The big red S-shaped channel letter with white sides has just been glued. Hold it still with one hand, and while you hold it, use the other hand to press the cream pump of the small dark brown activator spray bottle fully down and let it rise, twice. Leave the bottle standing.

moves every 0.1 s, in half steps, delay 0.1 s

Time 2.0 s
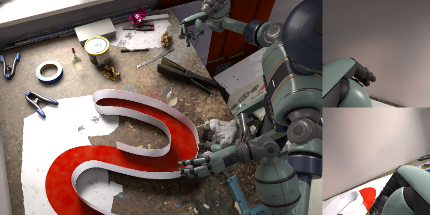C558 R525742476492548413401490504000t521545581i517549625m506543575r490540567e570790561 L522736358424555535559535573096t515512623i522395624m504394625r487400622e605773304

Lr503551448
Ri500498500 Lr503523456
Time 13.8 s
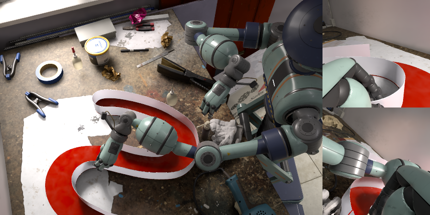C558 R545775416483597483433476430000t521544580i517548624m506543575r490540567e538761511 L437803380448585498510509599000t515461624i523448624m506448624r490456556e543778377

hold
hold
L506498499500500500500
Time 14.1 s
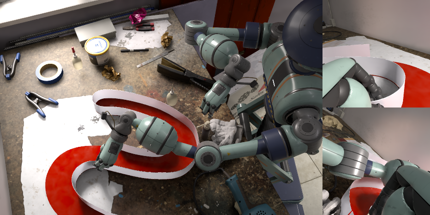C558 R544775416483597483433476430000t521544580i517548624m506543575r490540567e538760511 L437803380448585498510509599000t515461624i523448624m506448624r490456556e543778376

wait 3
L508498500
hold
hold
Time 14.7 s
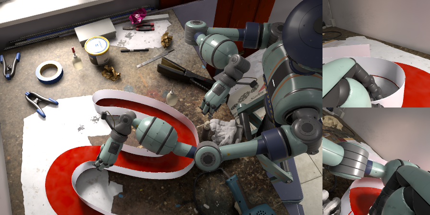C558 R544775416483597482433476430000t521544580i517548624m506543575r490540567e538760511 L437803380448585498510509599000t515461624i523448624m506448624r490456556e543778376

hold
Lt500491497
R504494499498500501500 Lt500496499i500502499m500502499
R504486499 Lt500501500i500499500m500499500
R506476501497500503500
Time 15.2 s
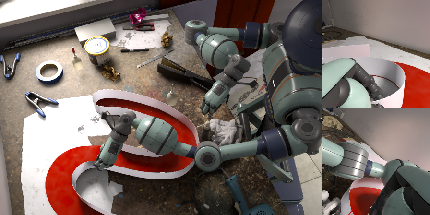C558 R544775416483597482433475430000t521544580i517548624m506543575r490540567e538760511 L437803380448585498510509599000t515461624i523448624m506448624r490456556e543778376

R507470504494498507500 L506496499i500499500m500499500
R509466506492498508500 L506486499t500501500i500499500m500499500
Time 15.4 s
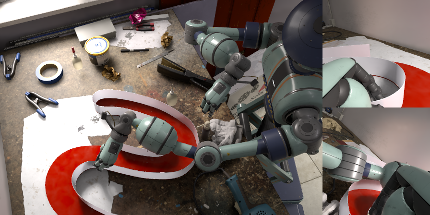C558 R545772416482596481433473431000t521544580i517548624m506543575r490540567e538759511 L437803380448585498510509599001t515463624i523447625m506447625r490456556e543778376

R510462509492500506500 L508470500t500501500i500498500m500498500
R514464509492500506500 L512444501t500505500i500495500m500494500r500501501
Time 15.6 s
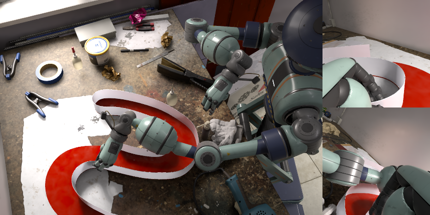C558 R545768416479595478434469431000t521544580i517548624m506543575r490540567e538758512 L437802380448585498510509599002t515463624i523446625m506446625r490456556e543778377

R516466512492500508500 L516422500t500508500i500491501m500490501r500502505
R518468512494500507500 L523412499t500511500i501488501m500488501r500503507
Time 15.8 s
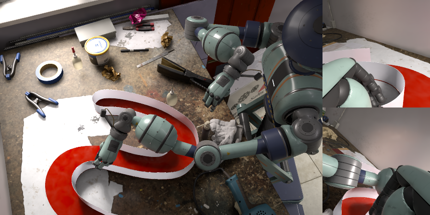C558 R546764417477594475435466432000t521544580i517548624m506543575r490540567e538756513 L437797380448585498510509599005t515465624i523444624m506444624r490457556e543775376

R518474512495500505500 L529412500t500511500i501487501m500487501r500502507
R516480512495500505500 L535422500t500508500m500491500r500501505
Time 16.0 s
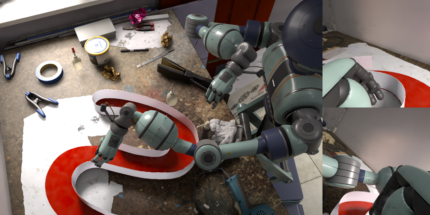C558 R547761419474593473436462433000t521544580i517548624m506543575r490540567e539754514 L439787380448585498510509599019t515471624i523437625m506437625r490459560e542772375

R512484509497500505500 L539438501i500495500r500500503
R511488507 L533460501
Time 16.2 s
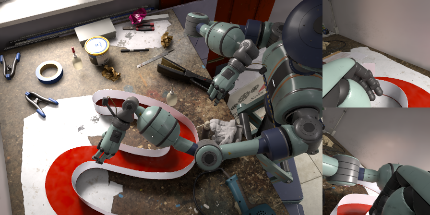C558 R548759420472591471437459434000t521544580i517548624m506543575r490540567e539753515 L442778380448585498510509599032t515477624i524430626m506429626r490460564e542769373

R509492504498500501500 L523476499r500500501
L512490501
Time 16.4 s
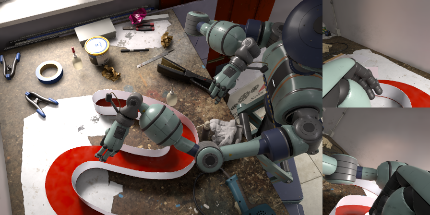C558 R549758421471591470437458434000t521544580i517548624m506543575r490540567e539752516 L445773380448585498510509599035t515478624i524428626m506428625r490460565e542769371

hold
R502498499
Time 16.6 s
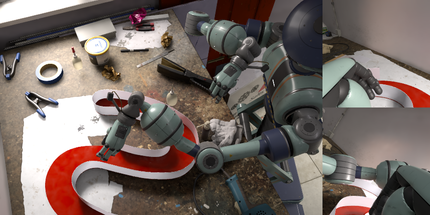C558 R549757421470590469438457435000t521544580i517548624m506543575r490540567e539752516 L446772380448585498510509599036t515479624i524428626m506428625r490460566e542769371

hold
L506498499
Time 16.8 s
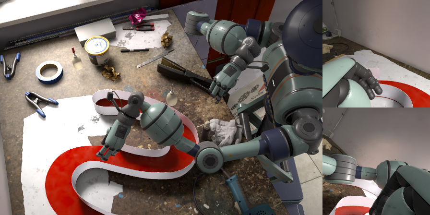C558 R549757421470590469437457435000t521544580i517548624m506543575r490540567e539752516 L446772381448585498510509599036t515479624i524428626m506428625r490460566e542768371

hold
R506498499
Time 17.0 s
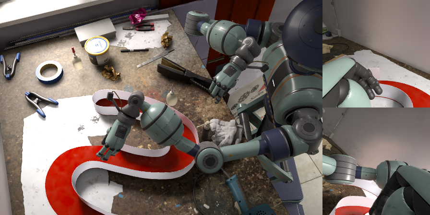C558 R549757421470590469438457435000t521544580i517548624m506543575r490540567e539752516 L446772380448585498510509599036t515479624i524428626m506428625r490460566e542769371

hold
hold
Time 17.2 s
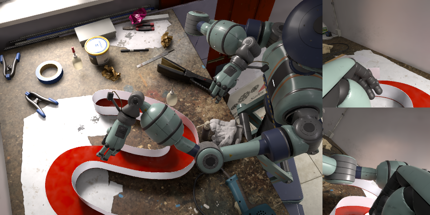C558 R549757421470590469438457435000t521544580i517548624m506543575r490540567e539752516 L446772380448585498510509599036t515479624i524428626m506428625r490460566e542769371

hold
hold
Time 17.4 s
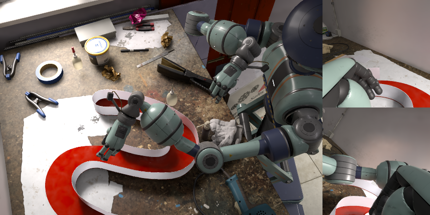C558 R549757421470590469438457435000t521544580i517548624m506543575r490540567e539752516 L446772380448585498510509599036t515479624i524428626m506428625r490460566e542769371

hold
hold
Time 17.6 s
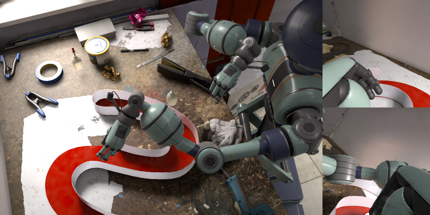C558 R549757421470590469438457435000t521544580i517548624m506543575r490540567e539751516 L446772380448585498510509599036t515479624i524428626m506428625r490460566e542769371

hold
hold
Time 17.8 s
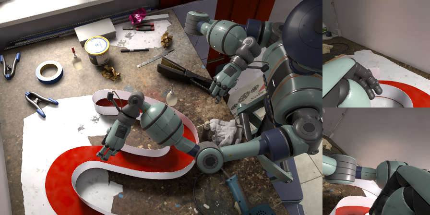C558 R549757421470590469438457435000t521544580i517548624m506543575r490540567e539751516 L446772380448585498510509599036t515479624i524428626m506428625r490460566e542769371

done
